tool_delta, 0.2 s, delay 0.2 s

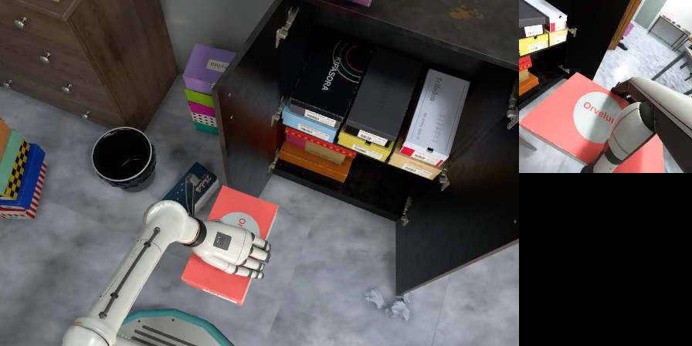R -64 1162 288, -2 99 15, 95 6 -29, 136, tips 23 -27 168, 30 157 171, 6 152 177, -18 151 172, -39 159 137. Base. Camera 1871, 0 92 38, 100 0 0

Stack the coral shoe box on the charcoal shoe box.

R500500496t494513503i499485505m501487501r501489503 B500500500
